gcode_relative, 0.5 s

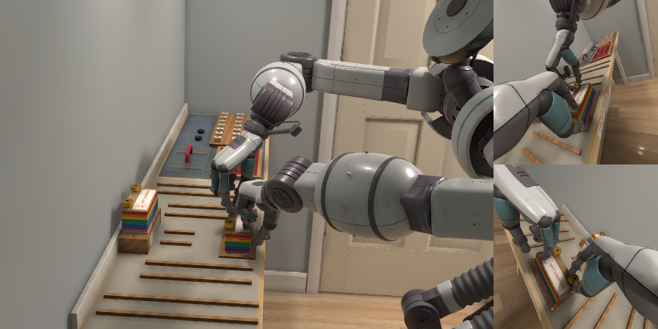R 695 139 82, -1 4 -100, 82 57 1, 3, tips 11 41 153, 34 73 155, 9 55 87. L 641 251 68, 13 -26 -96, -56 78 -29, 17, tips 22 -32 153, 23 -84 155, 9 -54 93. Base. Camera 616 1489 681, 3 -94 -35, -100 -5 4

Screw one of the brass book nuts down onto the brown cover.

T1 G91 G1 X0.0 Y0.0 Z0.0 A0.0 B0.0 C0.0 S0.0
T1 M100 (thumb) 3.1 -11.1 1.8
T1 M100 (index) -7.2 11.6 2.8
T2 G91 G1 X0.0 Y0.0 Z0.0 A0.0 B0.0 C0.0 S16.6
